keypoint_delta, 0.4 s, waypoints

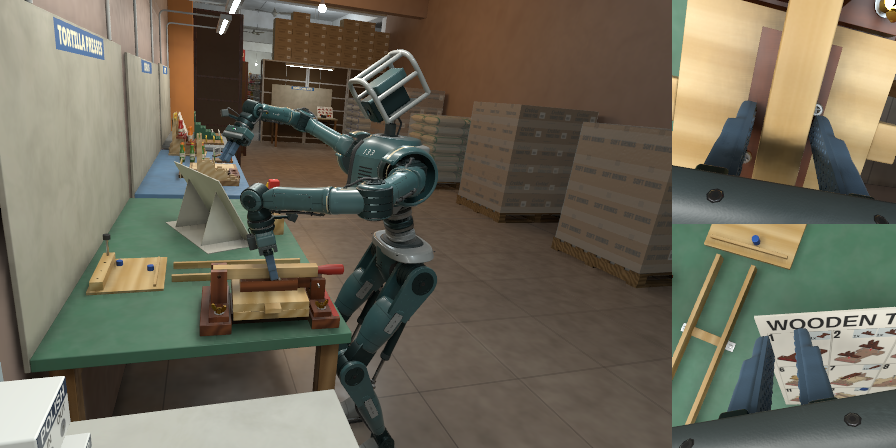R -375 250 1541, -37 82 -43, -76 0 66, 18. L -132 466 1069, 23 97 7, 25 1 -97, 44. Base. Camera 1387, 2 29 96, 100 -8 0

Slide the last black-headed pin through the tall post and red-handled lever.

R500500500 L501446500 B500500500
